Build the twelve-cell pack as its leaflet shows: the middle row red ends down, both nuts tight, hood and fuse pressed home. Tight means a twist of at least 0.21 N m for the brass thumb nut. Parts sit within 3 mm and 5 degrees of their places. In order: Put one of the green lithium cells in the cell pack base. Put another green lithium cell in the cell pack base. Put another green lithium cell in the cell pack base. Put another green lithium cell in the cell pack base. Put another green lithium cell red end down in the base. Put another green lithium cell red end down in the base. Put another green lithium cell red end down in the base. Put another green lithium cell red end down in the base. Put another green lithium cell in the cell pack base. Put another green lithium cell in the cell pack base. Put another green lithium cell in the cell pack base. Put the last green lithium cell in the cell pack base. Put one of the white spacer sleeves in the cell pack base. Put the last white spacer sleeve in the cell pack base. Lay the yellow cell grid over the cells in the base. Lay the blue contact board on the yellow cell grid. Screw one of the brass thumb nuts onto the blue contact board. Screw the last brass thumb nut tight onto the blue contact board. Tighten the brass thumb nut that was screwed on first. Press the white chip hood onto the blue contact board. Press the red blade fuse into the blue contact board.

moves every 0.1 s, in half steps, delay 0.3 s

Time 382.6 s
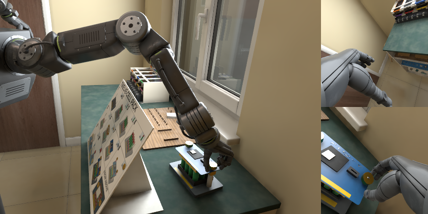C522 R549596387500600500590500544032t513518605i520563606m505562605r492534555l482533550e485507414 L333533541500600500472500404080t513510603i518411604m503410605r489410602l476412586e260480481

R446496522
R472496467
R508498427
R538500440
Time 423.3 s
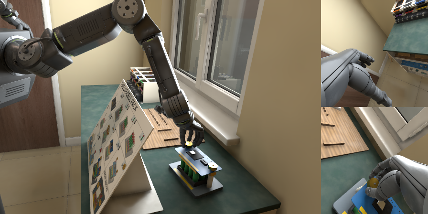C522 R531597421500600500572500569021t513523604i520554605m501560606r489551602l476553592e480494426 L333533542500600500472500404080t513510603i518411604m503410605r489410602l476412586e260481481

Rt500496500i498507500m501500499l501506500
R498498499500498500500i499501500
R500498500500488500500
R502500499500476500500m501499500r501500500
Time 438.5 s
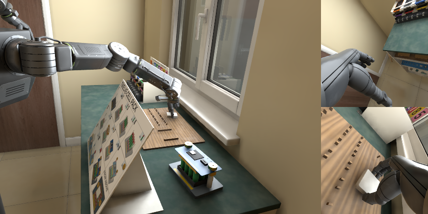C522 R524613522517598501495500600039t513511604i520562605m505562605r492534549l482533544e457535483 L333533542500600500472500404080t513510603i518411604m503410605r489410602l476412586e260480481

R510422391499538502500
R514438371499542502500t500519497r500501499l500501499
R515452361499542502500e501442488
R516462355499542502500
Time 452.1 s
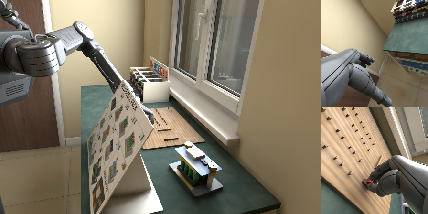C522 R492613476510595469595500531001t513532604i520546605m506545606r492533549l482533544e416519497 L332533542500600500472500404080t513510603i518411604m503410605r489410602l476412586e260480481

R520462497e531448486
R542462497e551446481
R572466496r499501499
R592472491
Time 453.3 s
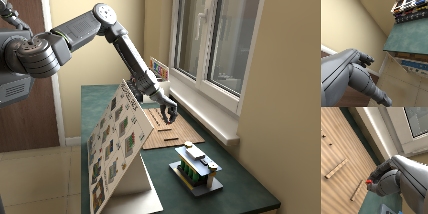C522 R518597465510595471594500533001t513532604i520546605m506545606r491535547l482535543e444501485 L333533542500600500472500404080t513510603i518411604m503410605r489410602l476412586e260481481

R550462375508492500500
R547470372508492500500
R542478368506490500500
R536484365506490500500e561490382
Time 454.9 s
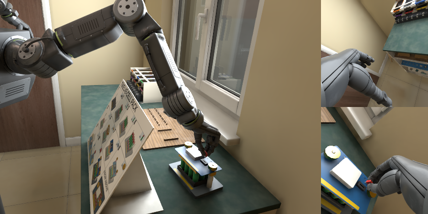C522 R543590398513598485589496546001t513532604i520546605m506545606r491535547l482535543e480495428 L333533541500600500472500404080t513510603i518411604m503410605r489410602l476412586e260480481

hold
hold
hold
R496496499
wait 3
R498506501499498496500
R496514501498496491500
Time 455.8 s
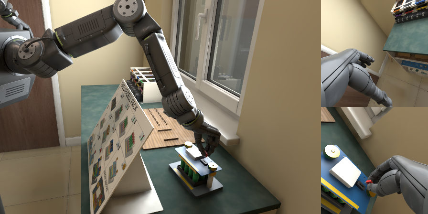C522 R542589397513598484589496546001t513532604i520546605m506545606r491535547l482535543e480496428 L333533542500600500472500404080t513510603i518411604m503410605r489410602l476412586e260480481

R496518501496496491500
R496518499498498493500
R496514499
R499510498
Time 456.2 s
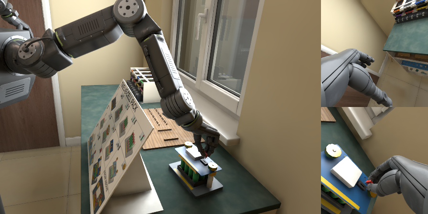C522 R542591398516597484588494547001t513532604i520546605m506545606r491535547l482535543e481496428 L333533542500600500472500404080t513510603i518411604m503410605r489410602l476412586e260480481

R499506496
R501502496499500498500
R498502499486500492500
R495502503475500487500
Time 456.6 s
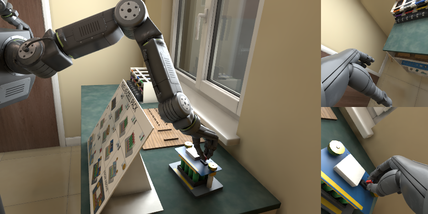C522 R542593398518597483587492548001t513532604i520546605m506545606r491535547l482535543e481498428 L333533542500600500472500404080t513510603i518411604m503410605r489410602l476412586e260480481

R495504505476500489500
R495506505
R496506501
R496508499
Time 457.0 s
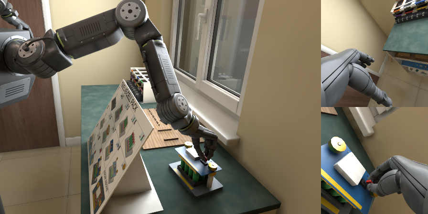C522 R543594397522594476587492549001t513532604i520546605m506545606r491535547l482535543e481498430 L333533541500600500472500404080t513510603i518411604m503410605r489410602l476412586e260480481

hold
R499506498500500500500
hold
hold
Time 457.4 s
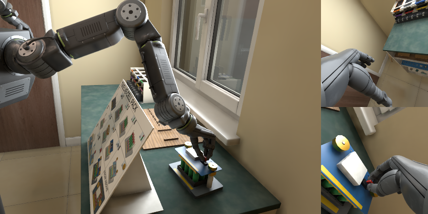C522 R542594398524593472587493549001t513532604i520546605m506545605r491535547l482535543e481499433 L333533542500600500472500404080t513510603i518411604m503410605r489410602l476412586e260480481

hold
R499504496503500503500t503519492i499491497m498490495r500501500
R499504496505500505500t505529485i497486493m498485491
R501504496509500507500t505530484
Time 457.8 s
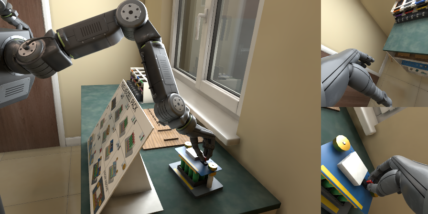C522 R542594398524593471587493549001t513532604i520546605m506544605r491535547l482535543e481499433 L332533542500600500472500404080t513510603i518411604m503410605r489410602l476412586e260480481

R502506494509500507500i497486493m500486492
R502508494507500506500i498485493
R501512496m499485491
R499514498i496487494l500501500
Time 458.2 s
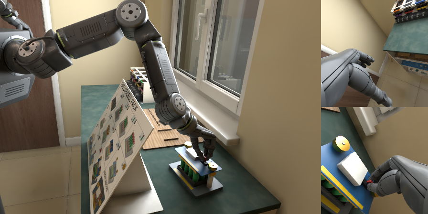C522 R542594398522594474587493549000t513533604i518545605m505544605r491536547l482535543e481499432 L333533542500600500472500404080t513510603i518411604m503410605r489410602l476412586e260480481

R499516498
R499516498
R499516496m499486492
R499516496
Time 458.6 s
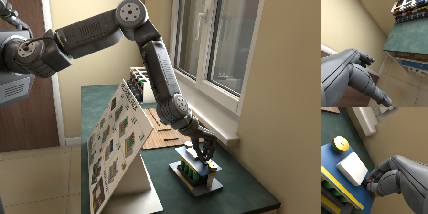C522 R542595398520595476587494549000t513532604i521545605m505544605r491536547l482535543e482499431 L332533542500600500472500404080t513510603i518411604m503410605r489410602l476412586e260480481

hold
hold
R502514494507502504500t505532482i497485493m498484491
R502516494510500507500t506533480i496484492m498483490
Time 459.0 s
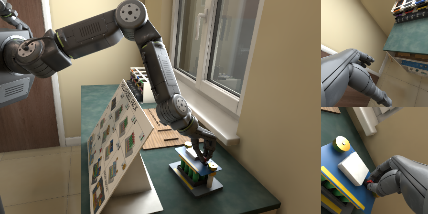C522 R542595398521595476587494549000t513533604i520545605m506544605r491536547l482535543e482499430 L332533542500600500472500404080t513510603i518411604m503410605r489410602l476412586e261480481

R502514492514500508500i497483491
R502514492516500509500t506534479
Ri496484492
hold
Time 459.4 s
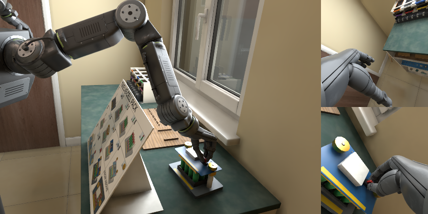C522 R542595398519596478587494549000t513533604i519545605m505544605r491536547l482535543e482500429 L332533542500600500472500404080t513510603i518411604m503410605r489410602l476412586e261480481

R499516496503500503500
hold
R499514496i497483491m499483489
hold
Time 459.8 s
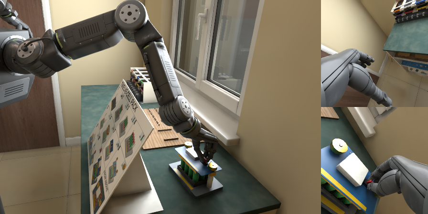C522 R542596398517597484587493548000t513533604i519545605m505544605r491536547l482535543e482500426 L332533542500600500472500404080t513510603i518411604m503410605r489410602l476412586e261480481

hold
hold
R499510498t505531482i497485492m499484490
R499504498t504527486i498487494m499486492
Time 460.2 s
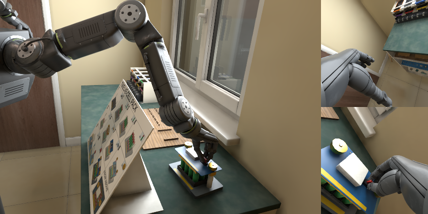C522 R542596398516597485587493548000t513533604i519545605m505544605r491536547l482535543e483500426 L332533542500600500472500404080t513510603i518411604m503410605r489410602l476412586e261480481

R498498499498500499500t503523489i498489495m499488493
R496496501496500499500t502521490i497490496m500489494
Rt502519492i495492497m499490495
R496496501t502518493
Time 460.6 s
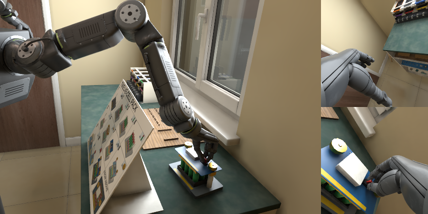C522 R543595398516597485587493548000t513533604i522545605m505544605r491536547l482535543e482500426 L333533542500600500472500404080t513510603i518411604m503410605r489410602l476412586e261480481

Rt502517493i498492497
Rt502516493m498491495
Rt502516494
Rt501515494
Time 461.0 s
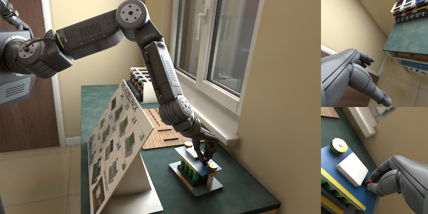C522 R542595398517597483587493548000t513533604i519546605m506545605r491536547l482535543e482499428 L333533542500600500472500404080t513510603i518411604m503410605r489410602l476412586e261480481

Rt501511496i498494498m500494497
Rt500504499i499498499m500498499
R496498499t500499500i500501500m500501500
Ri500501500m500501500
Rt500499500i500502500m500502500
R498500499t500498500i500502500m500502500
Rt500495500i500506500m500507500r500499501l500499501
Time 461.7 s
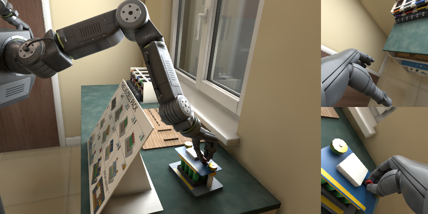C522 R542595398517597483587494548003t513531604i520547606m505546606r491536547l482535543e482499428 L333533542500600500472500404080t513510603i518411604m503410605r489410602l476412586e260480481

Rt500492500i500508500m500509500r500499504l500500502
Rr500499503l500499503
Rr500498503l501498505
Rr500499504
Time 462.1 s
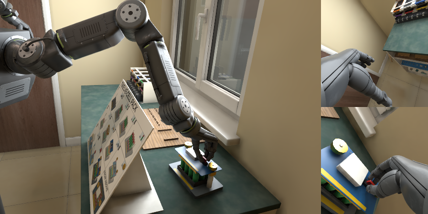C522 R542595398517597483587494548009t513529604i520550606m505549606r491536548l482535543e482499428 L333533542500600500472500404080t513510603i518411604m503410605r489410602l476412586e260480481

R496484499t500496500i500504500m500504500l500500502
R498460499t500491500i500509500m500509500r500501503l500500502
R497434503t500486500i500513500m500513500r500500502
R495414509t500489500e470446527
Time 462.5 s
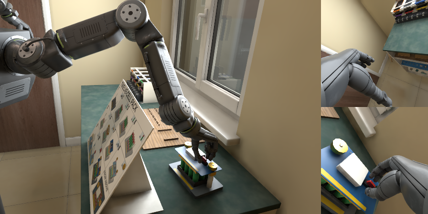C522 R542595398517597483587494548022t513522604i520557606m505557606r492534553l482533549e482499428 L333533542500600500472500404080t513510603i518411604m503410605r489410602l476412586e260480481

R490408526e461438535
R486410550
R481416574
R479422590
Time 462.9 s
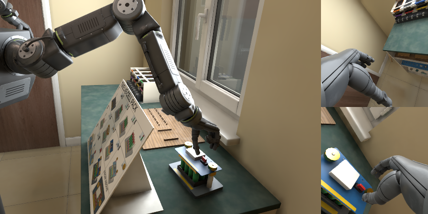C522 R542585399517597483587493548048t513509605i520569606m506569606r492534555l482533550e479494430 L333533542500600500472500404080t513510603i518411604m503410605r489410602l476412586e260480481

R476428599500500500500e431444566
R475430601e428448563
R477436595e430454555
R478442583e437464547
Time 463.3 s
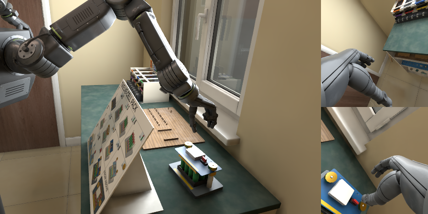C522 R540572411517597483587493548050t513508604i520570606m506570606r492534555l482533550e471484439 L333533542500600500472500404080t513510603i518411604m503410605r489410602l476412586e261480481

R484458562e453474534
R490474535
R496488515
hold
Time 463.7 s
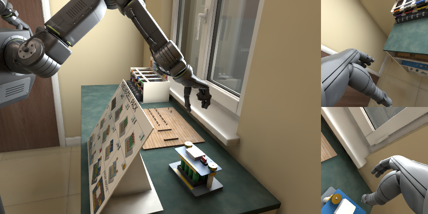C522 R536562426517597483587493548050t513508604i520570606m506570606r492534555l482533550e460477449 L333533542500600500472500404080t513510603i518411604m503410605r489410602l476412586e261480481

hold
hold
hold
hold
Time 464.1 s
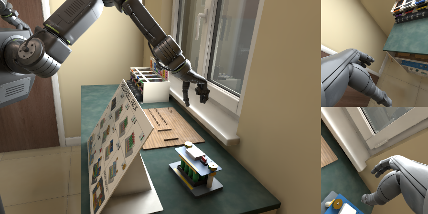C522 R536560429517597483587493548050t513508604i520570606m506570606r492534555l482533550e457475451 L333533542500600500472500404080t513510603i518411604m503410605r489410602l476412586e260480481

hold
hold
hold
hold
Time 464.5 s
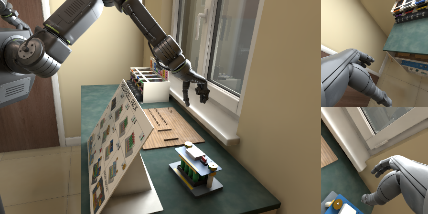C522 R536560429517597483587493548050t513508604i520570606m506570606r492534555l482533550e457475451 L333533542500600500472500404080t513510603i518411604m503410605r489410602l476412586e260480481

hold
hold
hold
hold
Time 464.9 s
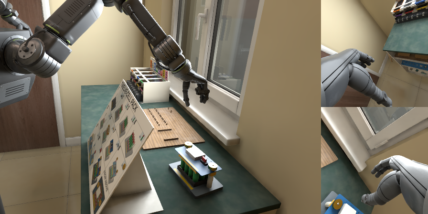C522 R536560429517597483587493548050t513508604i520570606m506570606r492534555l482533550e457475451 L333533542500600500472500404080t513510603i518411604m503410605r489410602l476412586e260480481

done
